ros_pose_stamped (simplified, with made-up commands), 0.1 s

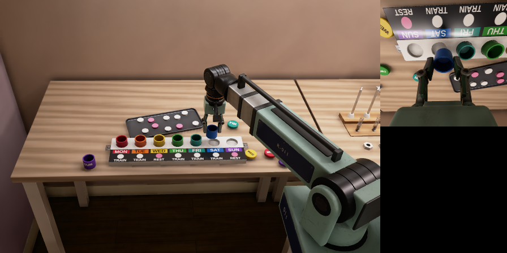R 312 -504 940, 0 0 -100, 100 2 0, 41. Base. Camera 467 568 1842, -5 -77 -64, -100 4 3
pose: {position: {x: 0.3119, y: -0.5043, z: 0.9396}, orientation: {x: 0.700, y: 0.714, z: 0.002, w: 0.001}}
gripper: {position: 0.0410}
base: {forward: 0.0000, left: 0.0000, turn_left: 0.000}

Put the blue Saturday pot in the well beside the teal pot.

pose: {position: {x: 0.3001, y: -0.5022, z: 0.9306}, orientation: {x: 0.701, y: 0.713, z: 0.000, w: -0.001}}
gripper: {position: 0.0333}
